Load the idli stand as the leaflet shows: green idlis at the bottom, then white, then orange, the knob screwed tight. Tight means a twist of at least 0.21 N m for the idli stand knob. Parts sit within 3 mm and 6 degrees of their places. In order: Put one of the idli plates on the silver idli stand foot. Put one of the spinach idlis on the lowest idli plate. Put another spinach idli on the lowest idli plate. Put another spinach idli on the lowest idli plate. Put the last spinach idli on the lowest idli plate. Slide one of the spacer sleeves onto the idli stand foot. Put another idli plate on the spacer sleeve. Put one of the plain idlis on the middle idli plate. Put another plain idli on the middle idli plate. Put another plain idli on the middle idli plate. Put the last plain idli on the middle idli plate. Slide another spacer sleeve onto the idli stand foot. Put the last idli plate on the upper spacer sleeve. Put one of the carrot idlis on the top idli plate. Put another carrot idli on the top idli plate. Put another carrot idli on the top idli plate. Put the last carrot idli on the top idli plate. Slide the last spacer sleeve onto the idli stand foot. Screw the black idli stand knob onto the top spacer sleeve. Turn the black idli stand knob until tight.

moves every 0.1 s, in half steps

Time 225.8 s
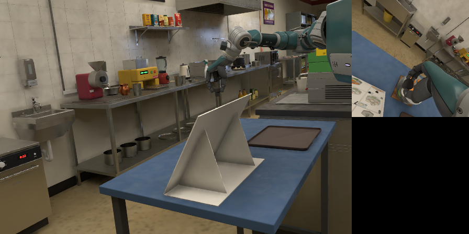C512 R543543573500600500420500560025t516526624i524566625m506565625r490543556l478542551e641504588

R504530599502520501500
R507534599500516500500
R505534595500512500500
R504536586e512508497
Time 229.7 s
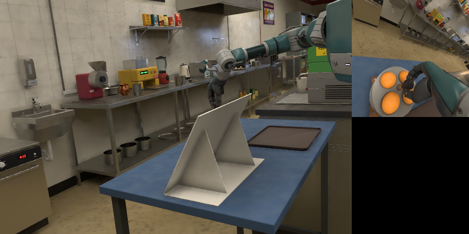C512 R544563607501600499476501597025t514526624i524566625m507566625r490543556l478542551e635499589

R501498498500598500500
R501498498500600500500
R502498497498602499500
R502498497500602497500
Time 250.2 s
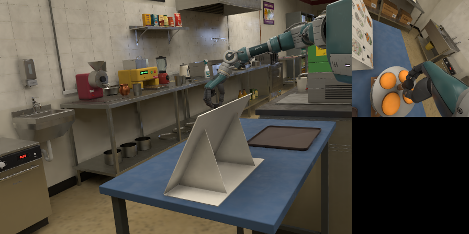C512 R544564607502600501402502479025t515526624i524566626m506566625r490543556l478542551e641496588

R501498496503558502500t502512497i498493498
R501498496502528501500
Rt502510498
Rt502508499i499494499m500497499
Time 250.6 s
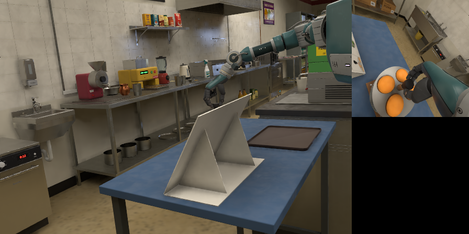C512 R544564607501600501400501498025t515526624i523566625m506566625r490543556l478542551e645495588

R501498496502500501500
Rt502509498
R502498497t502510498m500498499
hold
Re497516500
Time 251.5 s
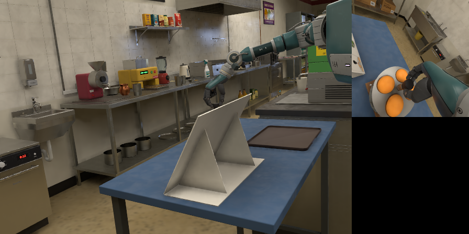C512 R544564607501600502400501498026t515526625i523566626m506566625r490543556l478542551e645496588

R500496497500488500500t500501500i500499500m500499500
R501498496500464500500t500499500i500501500m500501500
R501498496500438500500t500499500i500502500m500502500
R502500497500420500500t499498500i500502500m500503500
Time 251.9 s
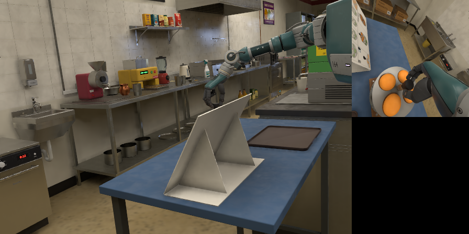C512 R544564607501600502404501472029t516524625i524567626m506567625r490543556l478542551e641496588

R502500497500408500500t499498500i500503500m500503500
R501498496500402500500t499497500i500505500m500503500r500499501l500499501
R501498496500400500500t500499499i500503499r500500503l500500503e396502501
R504500495501400498500r500498505l500499504
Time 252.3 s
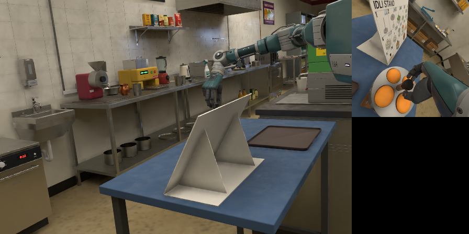C512 R544564607499600502445501416035t515521625i524572626m506570625r490542557l478541552e624497589

R504498495501400498500t500501500m500501500r500499503l501497504e385500485
R505500496501400498500r500497504l501498504
R505498496501400498500r500498504l501499504
R508500496501398498500
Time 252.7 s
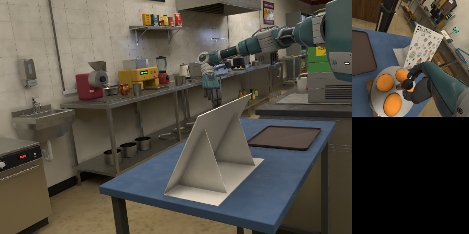C512 R544564607497600501517501401035t515522625i524572625m506571625r490539563l479539558e603498586

R505498496502398497500r500500502
R505498496502400497500e440494477
R507498498502400497500r500501501
R507498500501400498500r500501501
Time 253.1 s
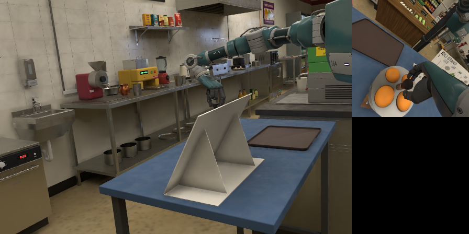C512 R544564607497600499580502440035t515522625i524572625m506571625r490540565l479539559e592496582

R506500499501400498500
R504500498503400500500
R504498498503400500500
R503498500501400498500
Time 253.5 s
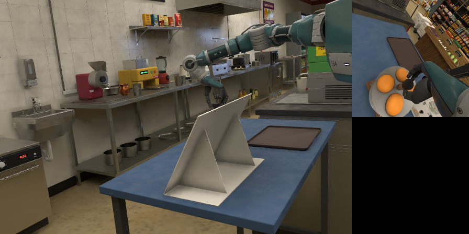C512 R545564607498600498599502511035t515522625i524572625m506571625r490540566l479539559e596493583

R503498500500400500500e542488514
R501498498500402500500
R502498497502402501500
R502500497502400501500
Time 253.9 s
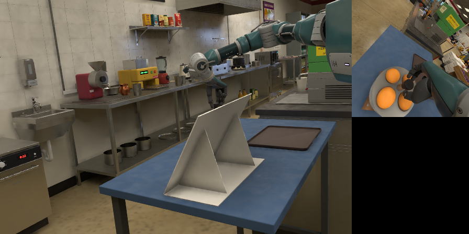C512 R544564607500600498565502576035t515522625i524572625m506571625r490540566l479539559e608492587

R501498498500400500500
R501498498500402500500
R500498497500402500500
R500498497499400502500
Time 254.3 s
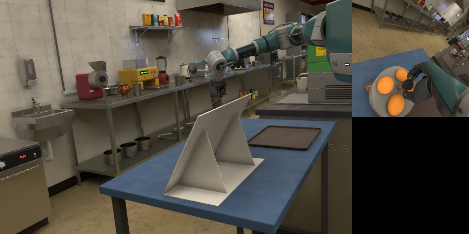C512 R544564607502600499495502600035t515522625i524572625m506571625r490540566l479539559e626496589

R501500498499400502500e593530493
R504500498500402503500
R502498497499402502500e570528488
R501498498499412502500
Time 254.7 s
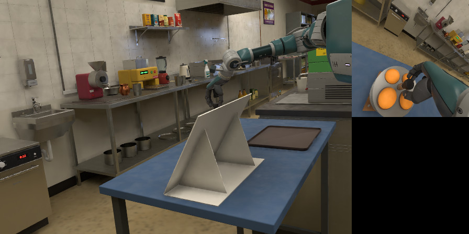C512 R544564607503600500435502576035t515522625i524572625m506571625r490540566l479539559e644502588

R500498500500428503500
R500498500500458503500
R500498500499484502500
hold
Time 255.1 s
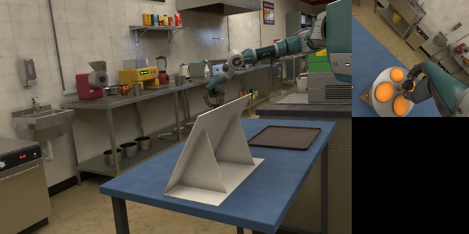C512 R544563607502600502409501541035t515522625i524572625m506571625r490540566l479539559e647503587

hold
R502498497t500504499i500499500m500498500
Rt500506499i500493500m500495500
Rt500506500i500490500
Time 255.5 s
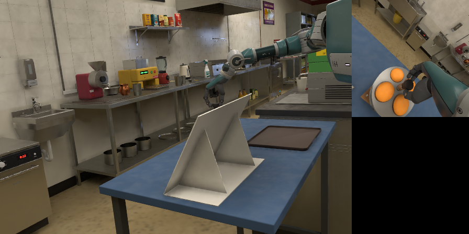C512 R544563607502600501409501541031t515524624i524570625m506569625r490540566l479539559e647503587

Rt500499500i500496500m500495500
Rt500499500i500501500m500495500
Rt500503500i500499500m501500500
Rt501509498i499496499m500500499r500500499
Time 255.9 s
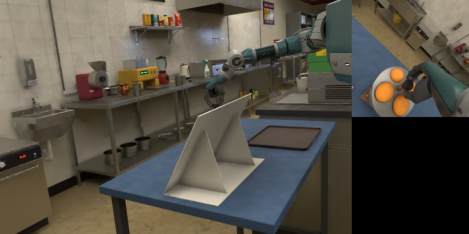C512 R544563607502600501409501541027t515524625i524566625m506566625r490540566l479539559e647503587

Rt501510498m500499499r500500497l500500497
Rt500508498
R501498498500506500500i500496499m500497499r500500497
R501498498500514500500t501509498i500495499r500500497l501501498
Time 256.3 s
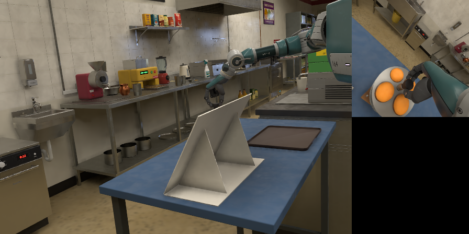C512 R544563607502600501410501544026t515525624i524566625m506566625r490540562l479539556e647503587

R501500498500536500500l501501498
R502500497500562500500r500500497l501501498e476498505
R502500497500582500500l500500498
R501500498500594500500t502510498m500496499r500501497l500500498
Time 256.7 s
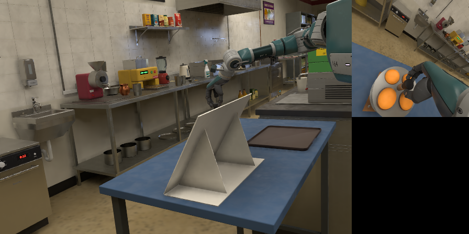C512 R544564607501600499441501581025t514526624i525565625m506566625r490540559l479540553e643502588

R501500498501598498500t502511498i498494499l500501498
R502500497501600498500t502512497m500495498
R502500497500602497500r500501499l500501499
R504500498498600499500t503512497l500501499
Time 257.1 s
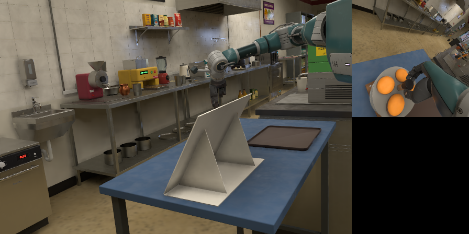C512 R544564607501600498512502599025t514526624i524565626m507565625r490541557l478541552e625496589

R504500498498600499500i499494498r499501499e406474488
R505500496500600497500
R502500497500600497500
R504500495500600500500
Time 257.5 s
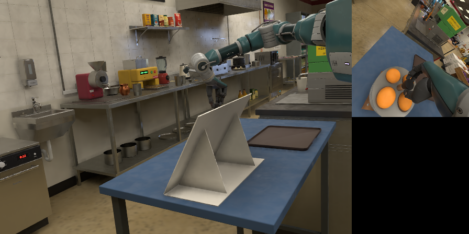C512 R544564607500600498576502565025t514526624i524565625m507565624r490542556l478542551e607492587

R504498495500600500500
R504498495498600499500e441504478
R502500497498600499500
R501498496500600500500
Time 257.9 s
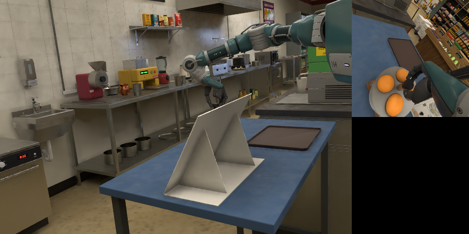C512 R544564607499600498600501495025t515526624i524565625m507565624r490542556l478542551e595493583

R504498495500600503500
R504498495500600503500
R502498497500598500500
R501498496500598500500
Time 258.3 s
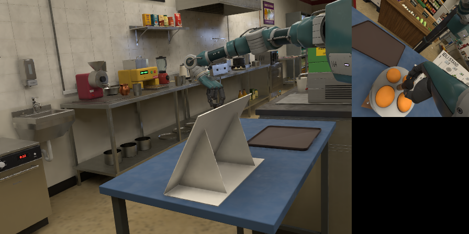C512 R544564607498600500569501428025t515526624i524566625m507565625r490542556l478542551e592497582

R501498496500600500500
R502498497499600502500e545500520
R502498497500598503500
R502498497502598501500
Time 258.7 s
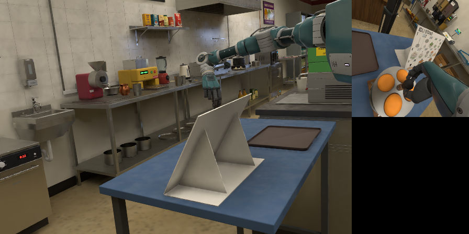C512 R544564607498600501502502400025t515526624i524566625m507565625r490542556l478542551e603497586

R502498497500600500500
R501498496500600500500
R501498496502600501500
R502498497502598501500
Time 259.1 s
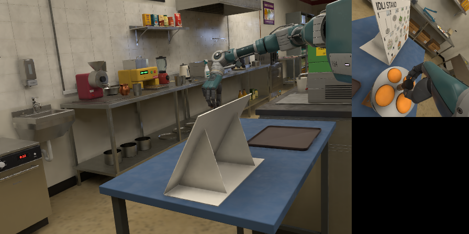C512 R544564607501600502433502426025t515526624i524566625m507565624r490542556l478542551e625497589

R502498497500596503500
R501498498502592501500
R502498497502584501500e557500491
R502498497502574501500t502511498m499496499r500501499
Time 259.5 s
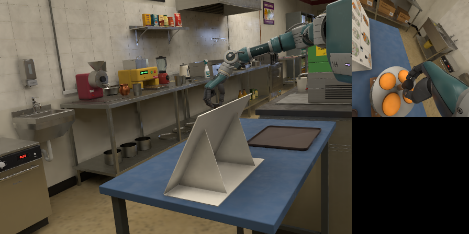C512 R544564607501600502402502483025t515526624i524566625m507565624r490542556l478542551e642497588

R500498497502550501500
R500498497500522500500t502512498
hold
hold
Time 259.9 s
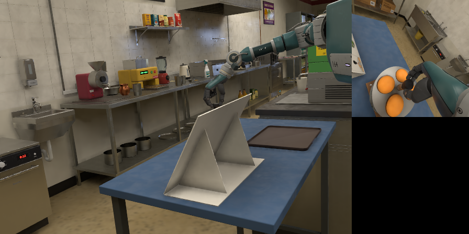C512 R544564607502600501400502499025t515526625i524566625m506565625r490543556l478542551e645496588

R501498496502496501500t501511497m500497499
R501498496502488501500t501505499i500497500m500499500
R502500497500464500500t500499500i500501500m500501500
R501500496498438499500
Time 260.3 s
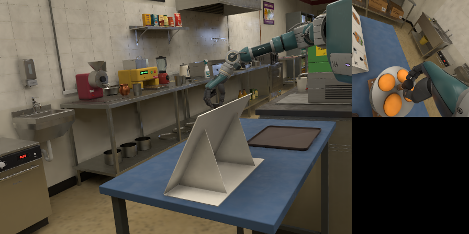C512 R544564607501600502402501480027t516525625i524567626m506566625r490543556l478542551e644496588

R501500496500418500500t499498500i500501500m500502500
R501500496500408500500t499498500i500502500m500502500
R502498497500404500500t500497500i500503500m500503500
R501498496500402500500i500503500r500500501
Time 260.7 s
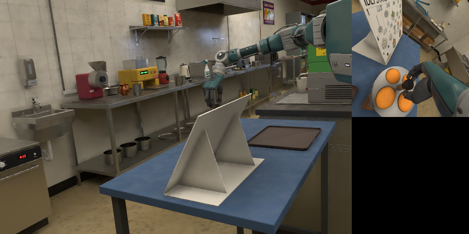C512 R544564607499600502437501422033t515522625i524569626m506569625r490543556l478542551e630497589

R502498497500400500500t500499500m500502500r500499504l501498502e389500493
R504498495500400500500l500499503
R504498495501400498500m500501500r500497504l501498505
R505500496502400497500t500501500r500499505l500499504e396504471
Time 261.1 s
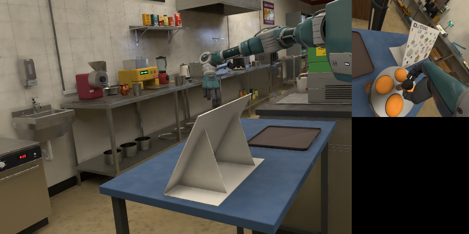C512 R544564607497600501507501400035t515521625i524571626m506571625r490540561l479540555e608498587

R505498496501400498500r500499505
R506496499501402498500r500501503l500500502
R507500498502402497500r500500502
R507500498502400497500l500500502
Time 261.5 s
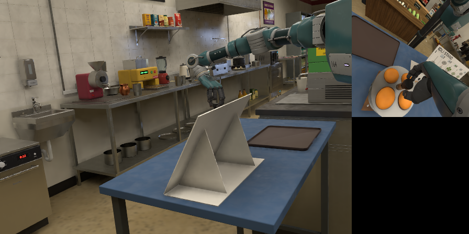C512 R544564607497600499565502424034t516522625i524571626m506571625r490540565l478540558e593497582

R507498498504400498500r500500501
R506498499503400500500l501500501
R506498499501400498500e509480502
R503498500501402498500
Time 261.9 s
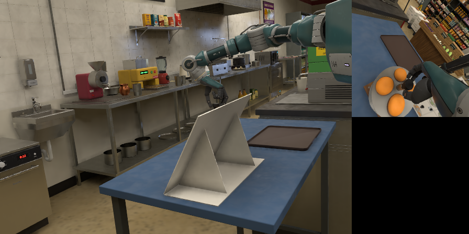C512 R545564607498600498600502499034t516522625i524571626m506571625r490540566l479540559e594494582

R501498498502402501500
R503500500500402500500
R503498500500402500500
R501498498500402500500
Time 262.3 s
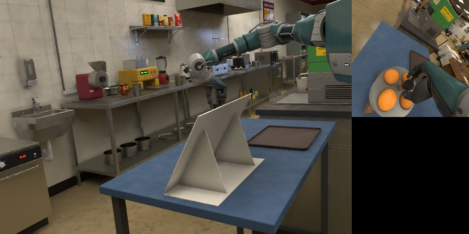C512 R544564607500600497574502567034t516522625i524571626m506571625r490540566l479540559e604492586

R502498497502402501500
R502500497502402501500
R500498497500402500500
R500498497500402500500
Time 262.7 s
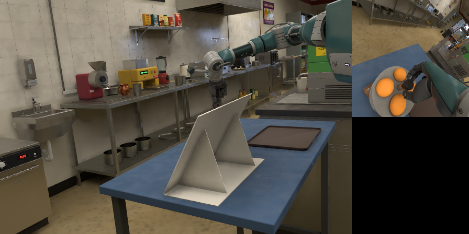C512 R544564607502600498509502600034t516522625i524571626m506571625r490540566l479540559e620495589

R501498498500402500500
R502498497500402503500
R502500497500412503500e580528491
R501498498499428502500
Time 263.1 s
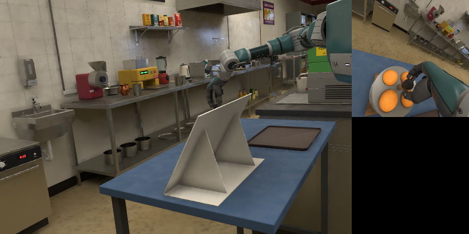C512 R544564607502600500444501583034t516522625i524571626m506571625r490540566l479540559e639500588

R501498498499458502500
hold
R501500498500498500500
hold
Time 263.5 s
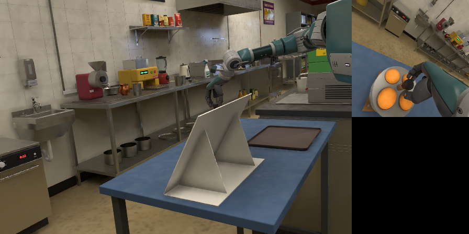C512 R544564607502600500434501575034t516522625i524571626m506571625r490540566l479540559e643501588

R501498498
Rt499503500i500497500m501498501
Rt499509500i500491500m501493501
Rt500512500i500488500m500488500
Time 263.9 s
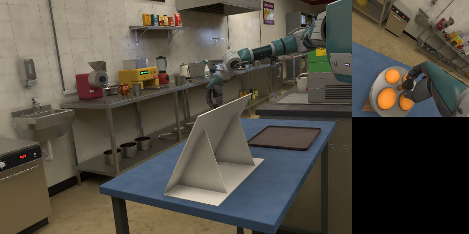C512 R544564607502600500434501575027t515525625i524566626m507567626r490540566l479540559e643501588

Rt501506498i499498499m500499498
Rt502517494i498495497m499496496r500500497l500500498
Rt503528489i498490495m499491494
Rt503529489i498487495m499489495r500500497l500500497
